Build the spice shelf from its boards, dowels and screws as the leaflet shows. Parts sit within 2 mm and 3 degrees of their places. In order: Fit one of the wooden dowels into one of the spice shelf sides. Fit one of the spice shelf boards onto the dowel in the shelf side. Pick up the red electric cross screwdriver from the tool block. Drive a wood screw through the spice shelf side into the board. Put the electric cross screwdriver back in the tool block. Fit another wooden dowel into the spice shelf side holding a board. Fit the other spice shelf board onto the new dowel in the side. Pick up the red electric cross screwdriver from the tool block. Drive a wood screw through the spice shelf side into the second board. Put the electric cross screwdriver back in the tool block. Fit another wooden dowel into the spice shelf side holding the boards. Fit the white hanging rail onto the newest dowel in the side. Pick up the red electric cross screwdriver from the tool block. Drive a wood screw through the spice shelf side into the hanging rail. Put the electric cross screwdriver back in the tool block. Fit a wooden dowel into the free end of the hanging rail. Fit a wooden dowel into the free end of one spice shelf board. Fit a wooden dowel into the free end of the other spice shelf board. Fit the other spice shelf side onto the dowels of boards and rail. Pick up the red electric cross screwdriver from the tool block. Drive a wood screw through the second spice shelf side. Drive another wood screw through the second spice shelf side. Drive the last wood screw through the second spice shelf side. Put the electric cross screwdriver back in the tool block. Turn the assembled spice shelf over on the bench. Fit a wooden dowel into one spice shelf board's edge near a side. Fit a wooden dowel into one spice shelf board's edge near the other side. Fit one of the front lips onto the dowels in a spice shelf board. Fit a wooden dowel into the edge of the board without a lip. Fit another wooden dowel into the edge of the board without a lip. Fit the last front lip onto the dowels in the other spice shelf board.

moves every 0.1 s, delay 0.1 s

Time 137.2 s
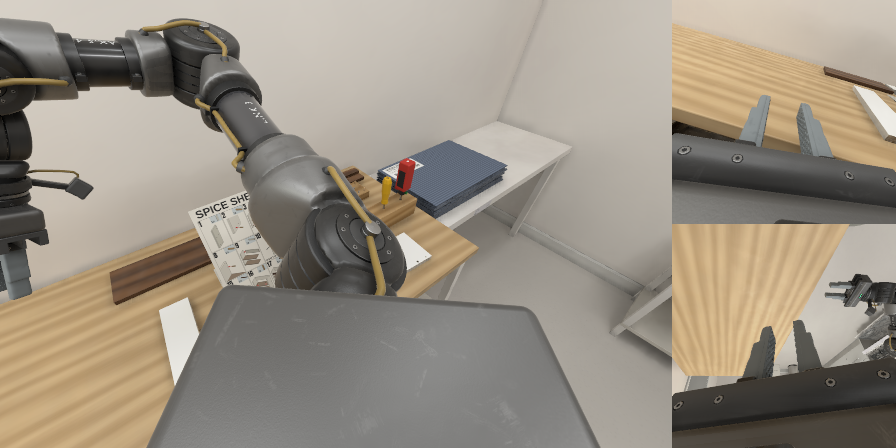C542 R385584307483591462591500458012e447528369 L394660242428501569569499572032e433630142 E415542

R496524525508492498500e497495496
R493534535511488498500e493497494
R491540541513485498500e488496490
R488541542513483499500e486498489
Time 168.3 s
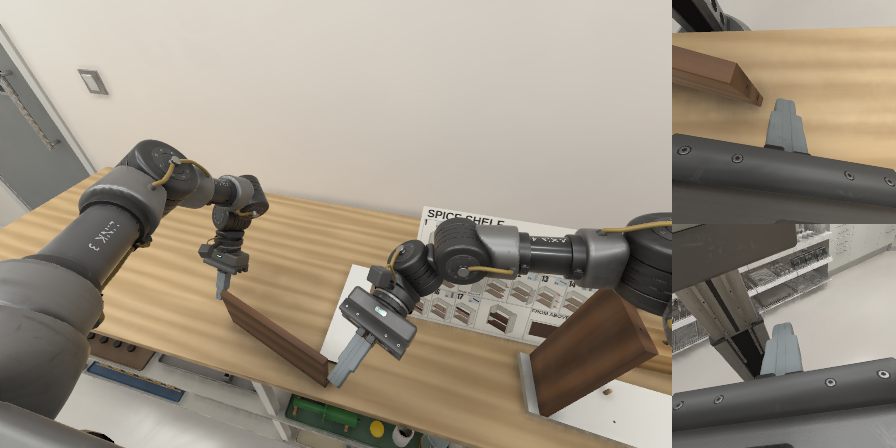C542 R496609286437527427424496565000e598565304 L422659354482581445412512546000e425563344 E515542

B499500503
B495500513
B490500527
B485499541
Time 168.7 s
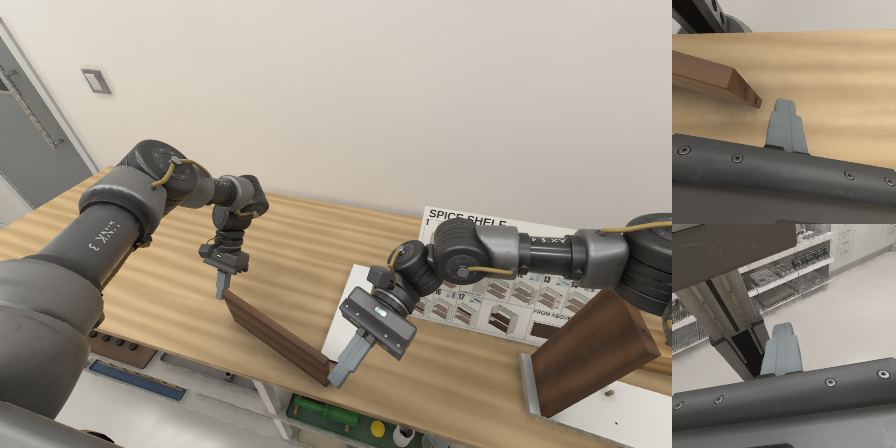C542 R496609286437526427424496564000e597566304 L422659353481581445412512546000e424563343 E515542

B481499553
R497499498 L496499498 B477499562
B474498570
B473498574
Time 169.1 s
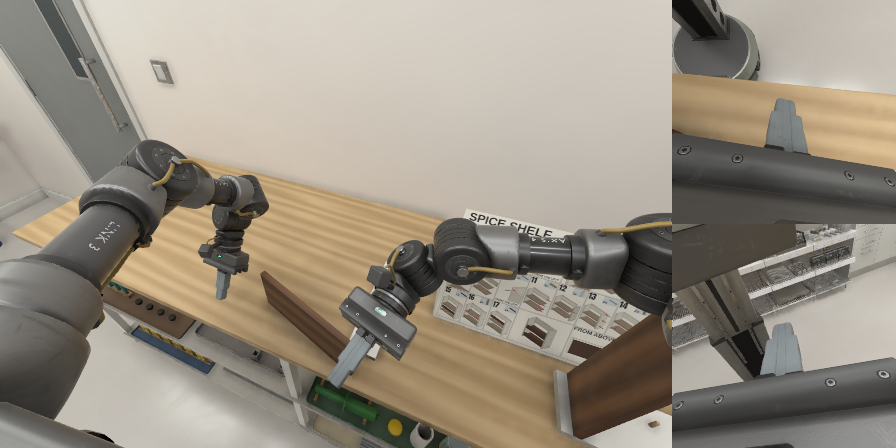C542 R496609286437526427424496564000e595566306 L422659353482581445412512546000e421562340 E515542

L500500498 B472498573
R499500499 B473498570
B475498567
L501499500 B478499558
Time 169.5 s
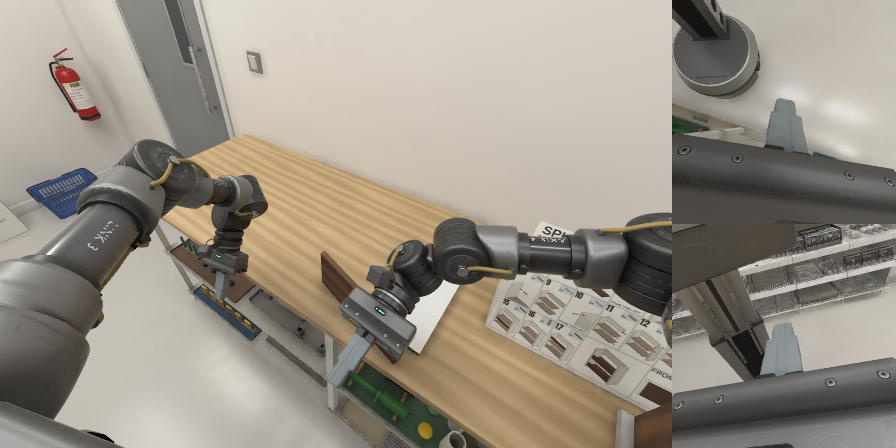C542 R496609286437526427424496564000e596566306 L422659353482581445412512546000e422562341 E515542

R502500501 B482499548
B486499537
R503500501 L503500501 B491499524
B496500510
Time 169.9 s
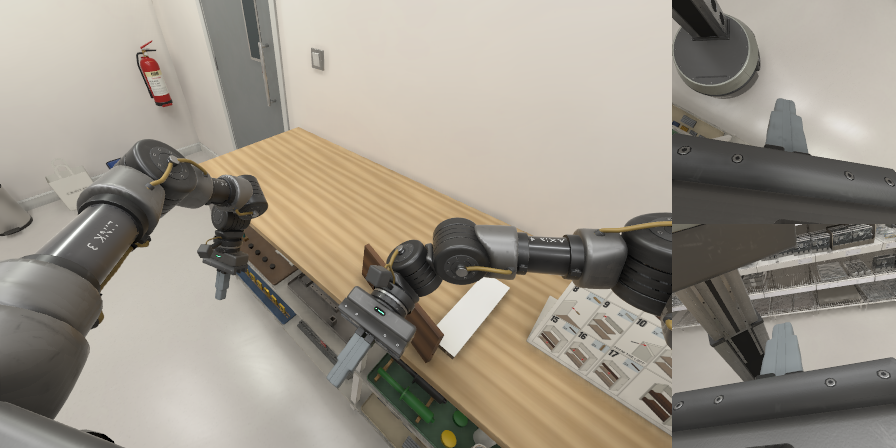C542 R496609286437527427424496564000e598566305 L422659354482581445412512546000e425562344 E515542

L503500502
R503500501
hold
hold
